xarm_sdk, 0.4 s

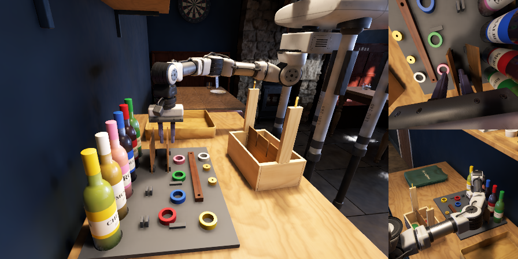R 824 241 118, 0 -1 -100, 100 -7 0, 26. Base. Camera 847 864 427, -17 -90 -40, -98 18 2
arm.set_servo_cartesian([824.1, 241.3, 118.1, -180.0, 0.6, 85.8])
arm.set_gripper_position(202)
base.move(0.0, 0.0, 0.0)

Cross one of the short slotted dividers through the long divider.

arm.set_servo_cartesian([824.0, 241.4, 118.4, -180.0, 0.5, 85.8])
arm.set_gripper_position(1)
base.move(0.0, 0.2, 0.0)
